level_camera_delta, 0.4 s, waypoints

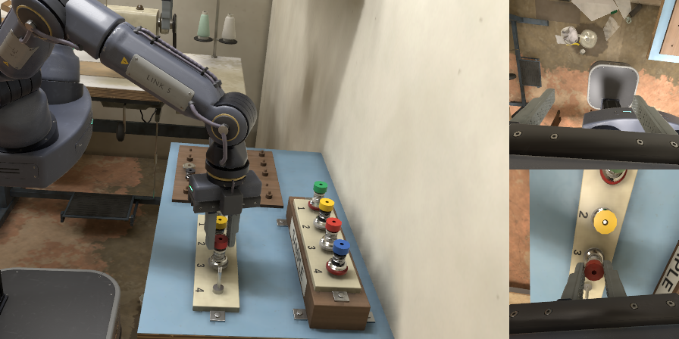R -2 531 760, 0 100 0, 94 0 34, 25. L -201 327 1464, 0 100 0, 9 0 -100, 110. Base. Camera 1451, 5 46 89, 99 -11 0

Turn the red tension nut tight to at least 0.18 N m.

R501500499500598500490 L500500501 B500500500
